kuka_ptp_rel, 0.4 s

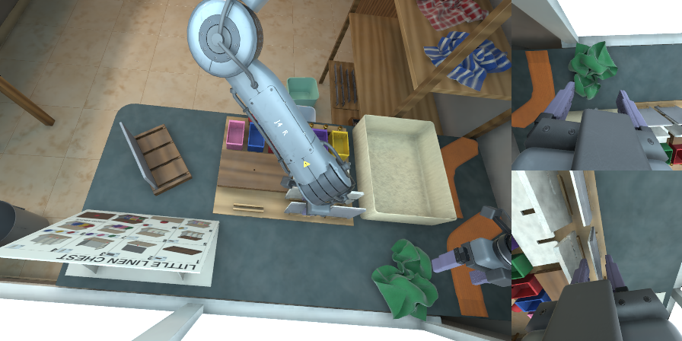R joints 42 9 -107 76 -51 -40 30, 252 -5 115, 1 1 -100, 87 50 1, 32. L joints -41 4 19 119 -30 -62 36, 224 351 222, 24 7 -97, 29 -96 0, 80. Torso joints 715. Base. Camera 506 -73 796, -35 -16 -92, -56 83 7

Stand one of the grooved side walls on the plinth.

R: PTP_REL {A1 0.01, A2 -0.06, A3 -0.01, A4 -0.11, A5 0.01, A6 0.04, A7 -0.04}
R: GRIP(0.3)
L: GRIP(80.0)
